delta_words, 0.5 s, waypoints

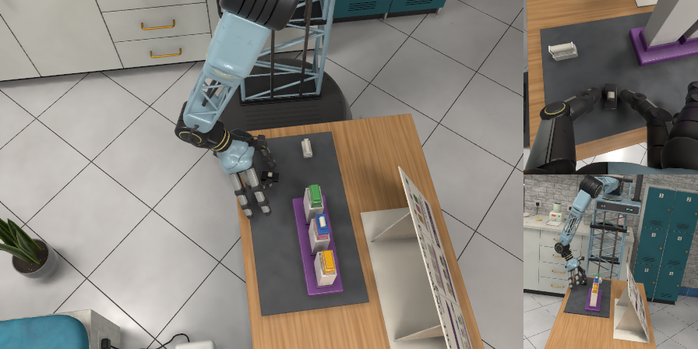R 7 1190 602, 63 77 -9, -15 0 -99, 31, tips 0 -29 175, 30 124 157, 0 26 178, -30 124 157. Camera 1229, -1 89 45, 100 1 0

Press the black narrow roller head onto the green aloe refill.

R right 1 down 2 tipright 1 close 12t500506500i500500501m500493500r500500500
